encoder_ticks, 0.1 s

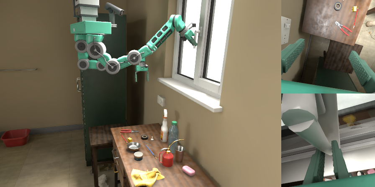R joints 26 45 56 37 48 -111 25, 669 -507 819, 73 -13 -67, -17 -98 0, 16. L joints -24 1 73 37 139 139 -124, 478 -29 474, -4 -21 -98, -99 15 1, 104. Torso joints 543. Base. Camera -392 -1670 875, 45 85 -28, 89 -46 3
2344,2561,2680,2471,2591,786,2337,16,1777,2064,2878,2473,3631,3633,637,104,543,0,0,2048

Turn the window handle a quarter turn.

2345,2562,2677,2473,2583,788,2326,0,1777,2064,2878,2473,3631,3633,638,104,543,0,0,2048
